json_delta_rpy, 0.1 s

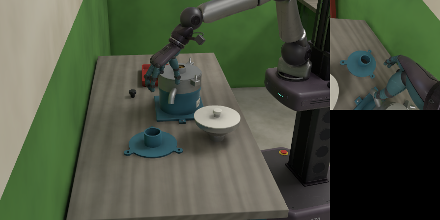R 669 187 175, -2 0 -100, 97 23 -1, 85, tips 15 -3 124, 24 97 125, 6 97 125, -10 41 65, -22 40 59. Base. Camera 996 1455 784, -22 -85 -48, -97 25 0

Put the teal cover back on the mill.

{"arm": {"position": {"x": 10.8, "y": 16.3, "z": -12.4}, "rotation": {"roll": 0.1, "pitch": -0.1, "yaw": 1.3}}}
